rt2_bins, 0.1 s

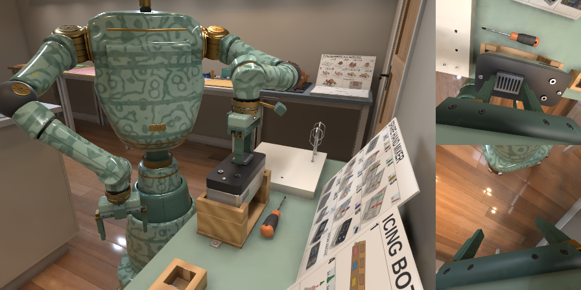R 387 -140 717, 0 0 -100, 0 100 0, 110. L 494 192 975, -1 -1 -100, 73 -68 0, 51. Base. Camera 1118 -67 1283, -88 27 -38, 29 96 0

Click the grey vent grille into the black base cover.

0 128 128 128 128 128 128 0 128 129 128 128 128 128 114 128 128 128
